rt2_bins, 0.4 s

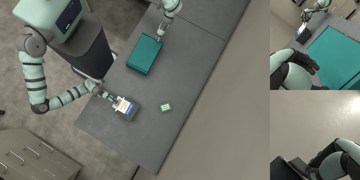R 504 -261 895, 90 -6 -43, 43 -3 90, 0, tips 13 32 104, 17 40 105, 3 43 104. L 540 211 950, 1 0 -100, -7 100 0, 36, tips 13 -15 104, 18 -64 105, 3 -64 106. Base. Camera 655 -284 1888, -8 14 -99, 87 49 0

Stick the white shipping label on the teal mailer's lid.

0 116 132 176 127 128 142 255 128 128 128 128 128 128 128 128 128 128 128 128 128 128 128 139 128 128 128 128 128 128 128 128 128 128 128 128
